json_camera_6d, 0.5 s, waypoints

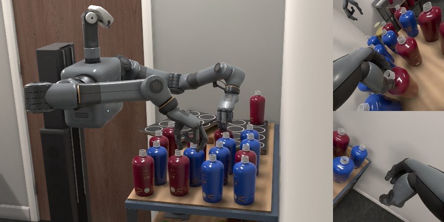R 73 111 1433, 3 96 29, 98 3 -21, 40, tips 17 18 124, 26 75 125, 6 75 124, -13 40 67. L 242 62 1904, 3 96 29, 39 -28 88, 17, tips 17 -30 123, 25 -65 124, 6 -62 124, -13 -40 62. Base. Camera 803, -3 -96 -29
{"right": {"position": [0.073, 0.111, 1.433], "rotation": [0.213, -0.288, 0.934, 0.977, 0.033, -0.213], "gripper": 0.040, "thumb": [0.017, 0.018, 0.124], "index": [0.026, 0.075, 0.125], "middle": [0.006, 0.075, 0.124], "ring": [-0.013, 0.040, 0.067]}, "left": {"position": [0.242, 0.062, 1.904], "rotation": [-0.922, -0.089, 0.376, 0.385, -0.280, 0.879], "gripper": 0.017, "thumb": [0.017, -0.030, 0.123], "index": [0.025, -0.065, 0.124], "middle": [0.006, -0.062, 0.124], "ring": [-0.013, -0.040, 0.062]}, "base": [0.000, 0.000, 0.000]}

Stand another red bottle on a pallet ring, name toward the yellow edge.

{"right": {"position": [0.073, 0.111, 1.433], "rotation": [0.213, -0.288, 0.934, 0.977, 0.032, -0.213], "gripper": 0.040, "thumb": [0.017, 0.018, 0.124], "index": [0.026, 0.075, 0.125], "middle": [0.006, 0.076, 0.125], "ring": [-0.013, 0.040, 0.067]}, "left": {"position": [0.241, 0.038, 1.896], "rotation": [-0.922, -0.087, 0.377, 0.386, -0.281, 0.879], "gripper": 0.001, "thumb": [0.020, -0.055, 0.114], "index": [0.024, -0.051, 0.120], "middle": [0.006, -0.051, 0.119], "ring": [-0.013, -0.041, 0.058]}, "base": [0.000, 0.000, 0.000]}
